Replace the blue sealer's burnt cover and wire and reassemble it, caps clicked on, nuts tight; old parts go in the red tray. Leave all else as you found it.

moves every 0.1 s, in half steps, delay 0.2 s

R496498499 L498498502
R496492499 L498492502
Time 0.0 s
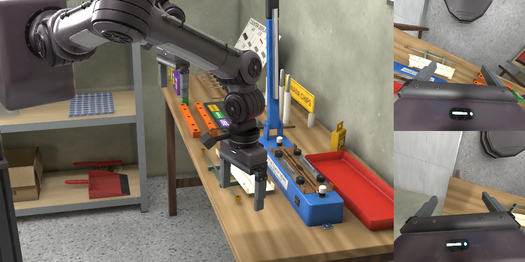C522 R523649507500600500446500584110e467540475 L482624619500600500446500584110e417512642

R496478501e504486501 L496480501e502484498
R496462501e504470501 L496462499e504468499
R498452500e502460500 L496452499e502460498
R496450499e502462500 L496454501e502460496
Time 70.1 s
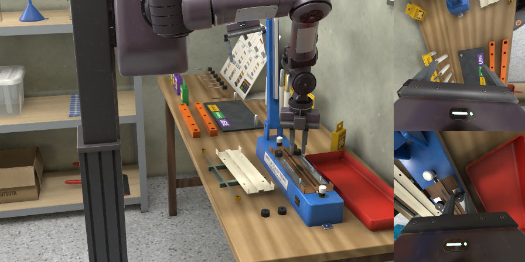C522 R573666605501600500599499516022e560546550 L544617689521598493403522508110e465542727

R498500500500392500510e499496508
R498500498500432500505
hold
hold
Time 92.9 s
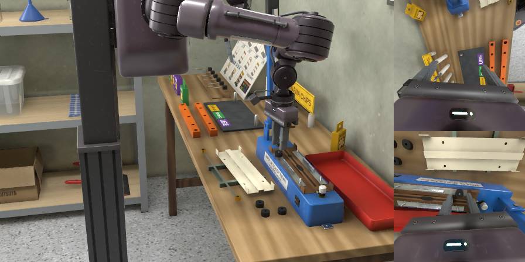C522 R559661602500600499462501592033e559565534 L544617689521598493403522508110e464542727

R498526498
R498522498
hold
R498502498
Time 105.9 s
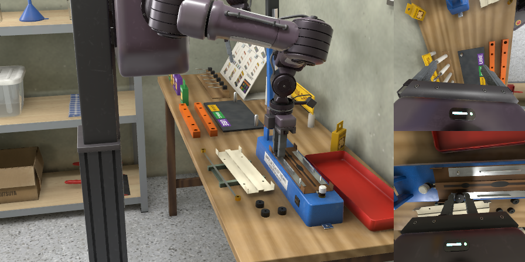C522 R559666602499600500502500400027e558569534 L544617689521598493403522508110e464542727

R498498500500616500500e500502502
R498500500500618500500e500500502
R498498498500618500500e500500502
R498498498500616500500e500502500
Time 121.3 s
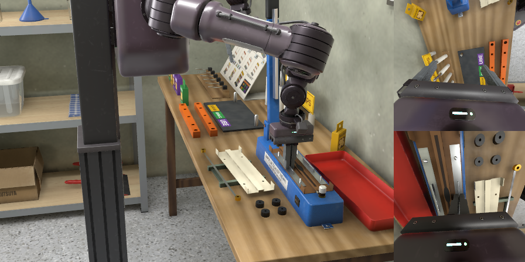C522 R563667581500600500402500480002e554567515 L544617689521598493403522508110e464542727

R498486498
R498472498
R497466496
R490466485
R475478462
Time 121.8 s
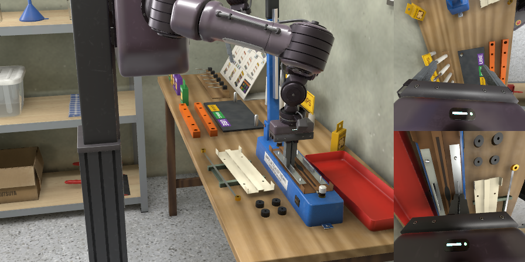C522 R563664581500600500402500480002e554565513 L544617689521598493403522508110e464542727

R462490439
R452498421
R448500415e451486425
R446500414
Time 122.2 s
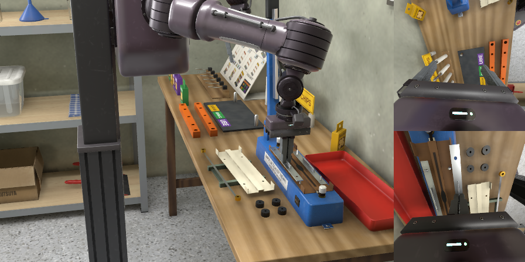C522 R557660571500600500402500480002e547563501 L544617689521598493403522508110e464542727

R448498417
R446500416
R446500414
R446500414
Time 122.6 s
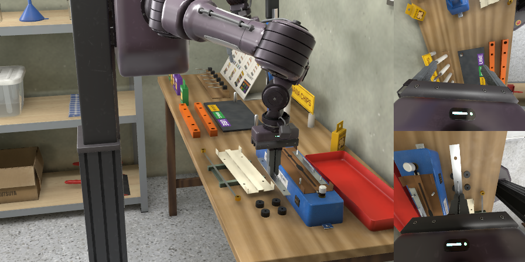C522 R545660552500600500402500480002e532560484 L544617689521598493403522508110e464541727

R448504417
R457522430
R465542443
R480562467
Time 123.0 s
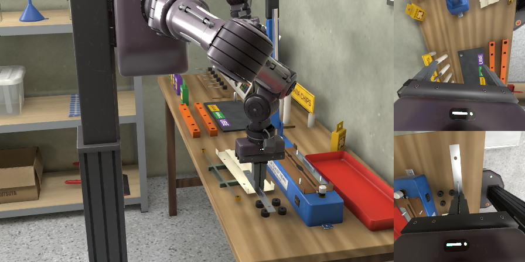C522 R534661534500600500402500480002e510556471 L544617689521598493403522508110e465541727

R492574487
R498566498
R498550500
R496536499
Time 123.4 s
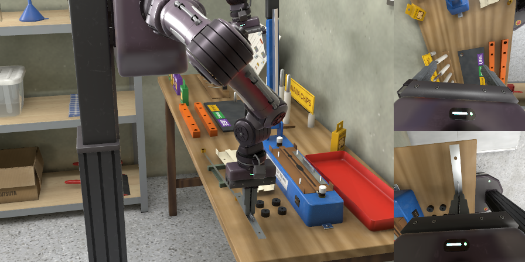C522 R530676528500600500402500480002e512559472 L544617689521598493403521508110e465541727

R496526499
R498512500
R498502500500500500513
hold
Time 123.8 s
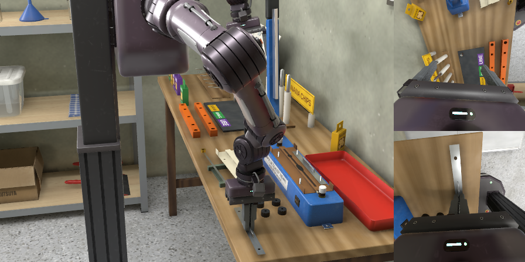C522 R530683528500600500402500480002e515562474 L544617689521598493403522508110e465541727

hold
hold
hold
hold
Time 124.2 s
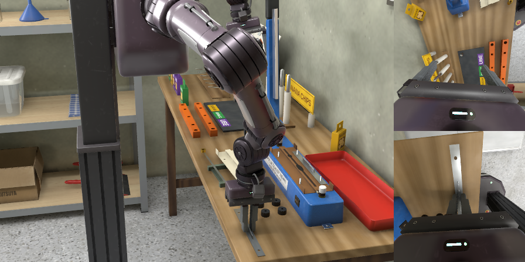C522 R530683528500600500402500480015e515562474 L544617689521598493403522508110e465541727

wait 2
R500480500
R500458500
R498434500
R500418502
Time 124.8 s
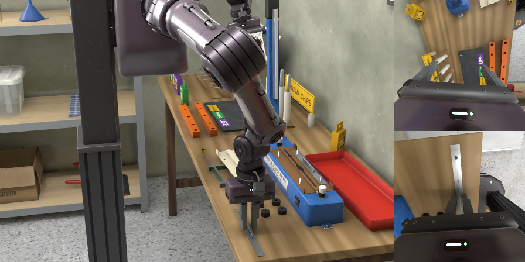C522 R530677528500600500402500480015e512560473 L544617689521598493403521508110e465541727

R512416516
R526428532
R544456552e571506527
R558482570
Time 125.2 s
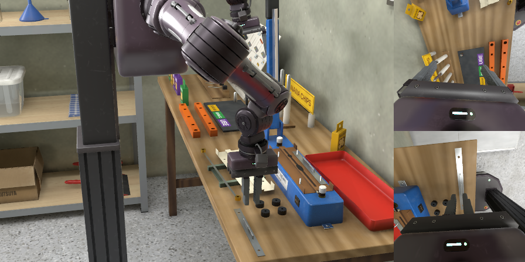C522 R534660533500600500402500480015e508556471 L544617689521598493403522508110e465541727

R567492577
R562496579
R561498576
R561498576
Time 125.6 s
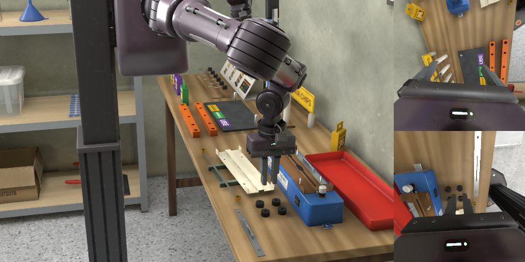C522 R547659548500600500402500480015e531559483 L544617689521598493403521508110e465541727

R561498576e571506576
R563498577e564500579
R565498575500502498500
R563496575
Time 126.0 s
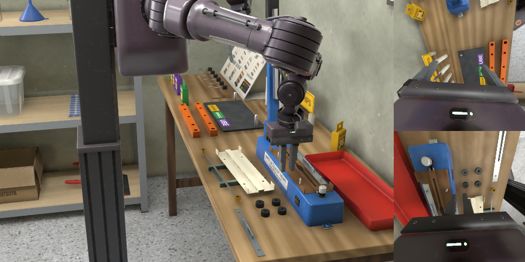C522 R561659565500600500402500480015e547560499 L544617689521598493403522508110e464541727

R557498572
R550502563
R535512541
R516520518
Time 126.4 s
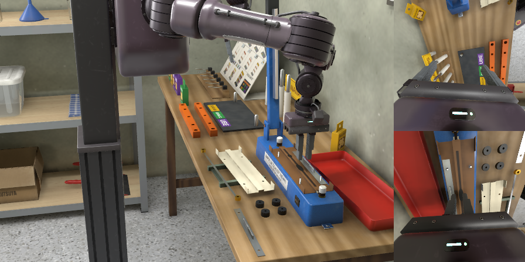C522 R576659583500600500402500481015e555562516 L544617689521598493403522508110e464542727

R504514502
R500504498
hold
hold
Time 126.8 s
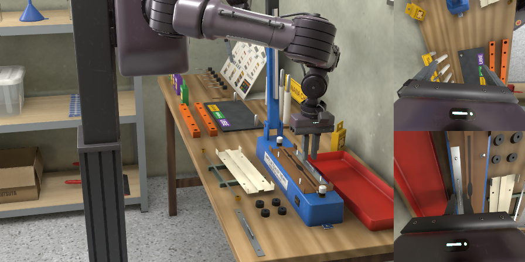C522 R577662584500600500402500481015e556563519 L544617689521598493403522508110e464542727

R498510498
R498520498
R498524498
R498522498500498500500
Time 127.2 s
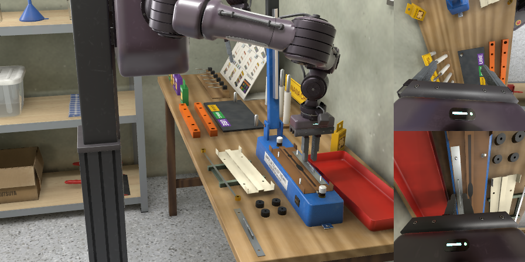C522 R577665584500600500402500481015e556565520 L544617689521598493403522508110e464542727

hold
R498502498
hold
R498500498502500500485
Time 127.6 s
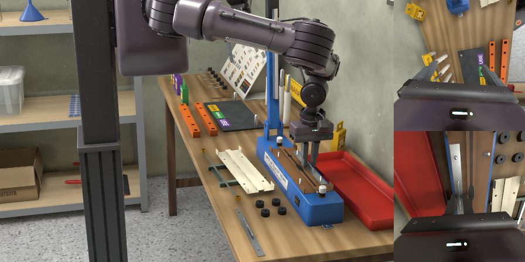C522 R577667584500600500402500480015e556566521 L544617689521598493403522508110e464542727

hold
R498498498500500500500
hold
hold
hold
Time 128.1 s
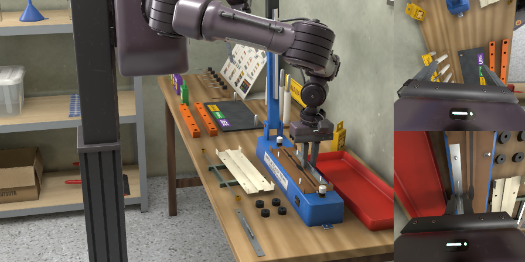C522 R577667584500600500402500480005e556566520 L544617689521598493403522508110e464542727

hold
hold
R498484498
R499470496
R495464493
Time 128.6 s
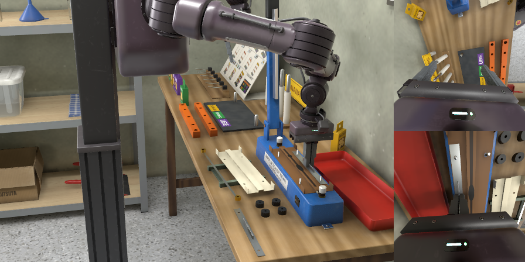C522 R577666584500600500402500480002e556566520 L544617689521598493403522508110e464542727

R486466484e498478484
R469478458
R450492433
R440498420
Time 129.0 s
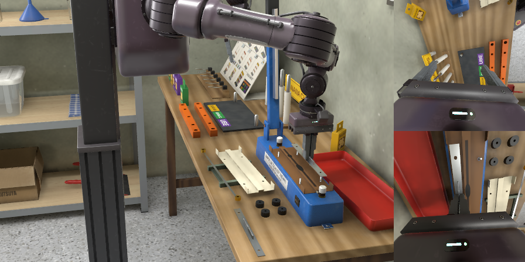C522 R574660580500600500402500480002e555562514 L544617689521598493403522508110e464542727

R438500415
R438500415
R436500417
R436500417
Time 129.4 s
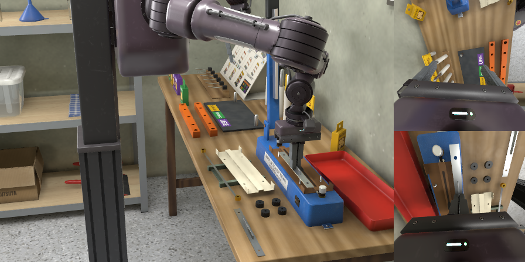C522 R559660559500600501402500480002e544561496 L544617689521598493403522508110e464542727

R436500417
R438498417
R440502418
R443518424
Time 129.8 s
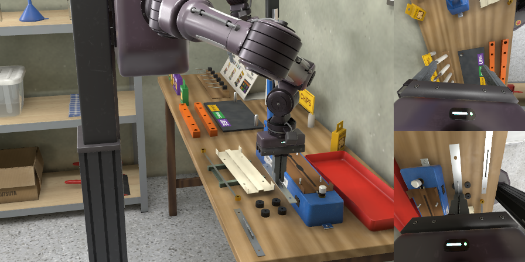C522 R547660543500600500402500480002e526559479 L544617689521598493403522508110e464541727

R452536437
R471558462
R488574484
R497570496
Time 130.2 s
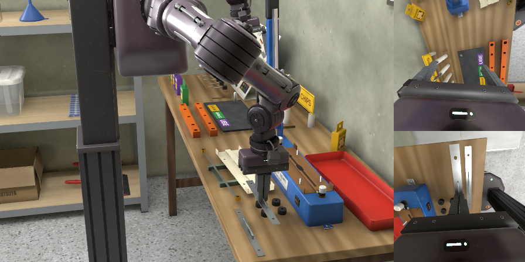C522 R537668530500600500402500480002e512558472 L544617688521598493403522508110e465541727

R498558500e536514517
R498542500e530512516
R500526500
R496512499
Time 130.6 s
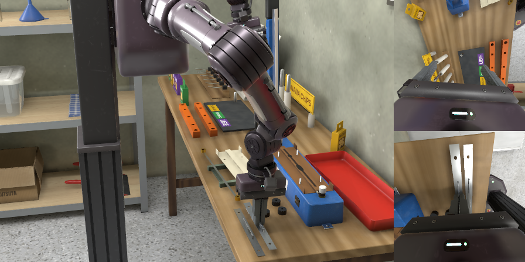C522 R537682529500600500402500480002e519561476 L544617689521598493403521508110e465541727

R498502500500502500513
hold
hold
hold
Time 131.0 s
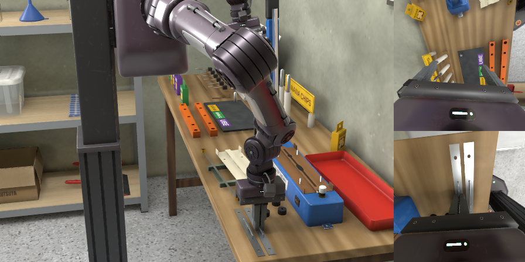C522 R537683529500600500402500481014e519562476 L544617689521598493403522508110e465542727

hold
hold
R498478500
R498456500500500500513
R498432500
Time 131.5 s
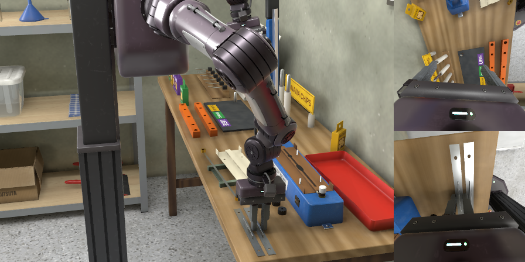C522 R537682529500600500402500481015e518561476 L544617689521598493403521508110e465542727

R500416502
R510416517
R519428537
R537454559
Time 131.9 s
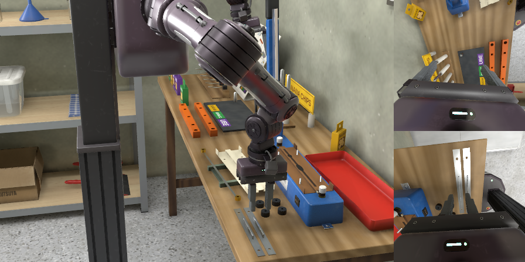C522 R538663532500600500402500481028e511557472 L544617688521598493403522508110e465542727

R548480579500498500500
R553494588e610506571
R553498588e601504576
R552498585
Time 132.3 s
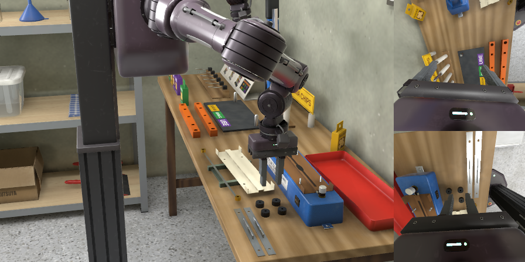C522 R548659547500600500402500480028e530558482 L544617689521598493403521508110e465541727

R548498585
R551498587
R552498585
R550498581
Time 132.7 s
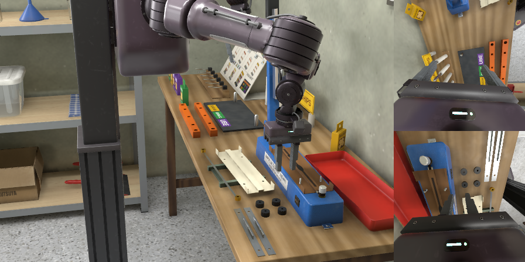C522 R560659566500600500402500480028e547560499 L544617689521598493403522508110e464541727

R545502572
R528512548
R511520522500500498500
R503516504
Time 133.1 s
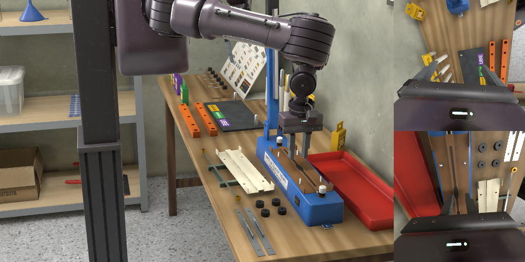C522 R570660582500600500402500480028e555563515 L544617689521598493403521507110e464541727

hold
hold
R498498498
R498500498
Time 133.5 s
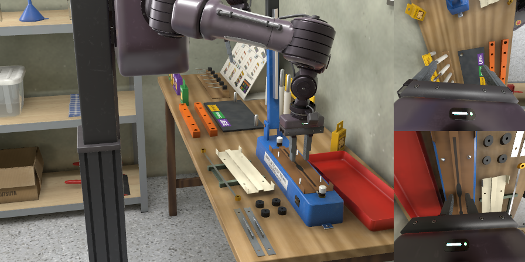C522 R570662583500600500402500480028e555564516 L544617689521598493403522508110e464541727

R500512498
R501524496
R499528496
R496524498e503506510
R498514498
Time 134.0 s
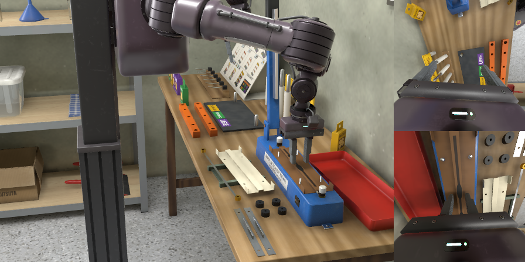C522 R570665582500600500402500480028e555566517 L544617689521598493403522508110e464541727

hold
hold
R496498499500500500484
hold
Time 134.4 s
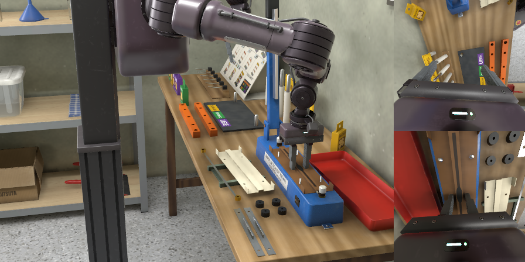C522 R570668582500600500402500480028e555566518 L544617689521598493403522508110e464541727

hold
hold
hold
hold
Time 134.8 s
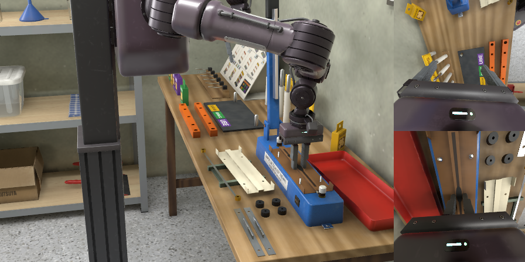C522 R570668582500600500402500480017e555566518 L544617689521598493403522508110e464541727

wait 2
R500484498
R500470498
R500458498
R504456497
R531466496
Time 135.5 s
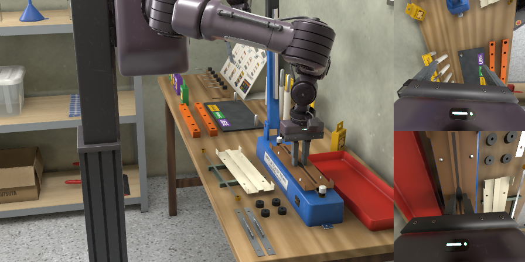C522 R570664582500600500402500480017e555563516 L544617689521598493403522508110e464541727

R561480496500498502500
R585492495
R598498494500498500500
R599498495500496498500
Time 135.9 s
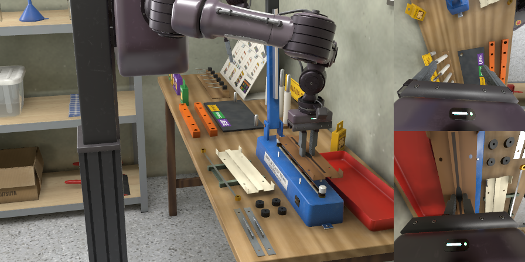C522 R582658582499600500402499479017e556561519 L544617689521598493403522508110e464541727

R598498494500496498500e515490556
R594506494
R587514495500498498500
R555534495
